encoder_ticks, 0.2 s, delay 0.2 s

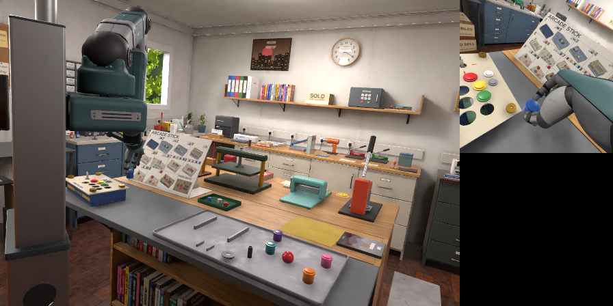R joints -60 57 131 -48 24, 246 379 143, -17 19 -97, 75 66 0, 16, tips 15 26 124, 15 68 125, 7 45 62. Torso joints 860. Base. Camera -138 -836 452, 58 80 -16, 82 -57 9
1364,2699,3540,1501,2317,16,15,26,124,15,68,125,7,45,62,860,0,0,2048

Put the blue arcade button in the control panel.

1249,2724,3489,1528,2322,0,16,34,122,17,59,123,7,45,62,860,0,0,2048
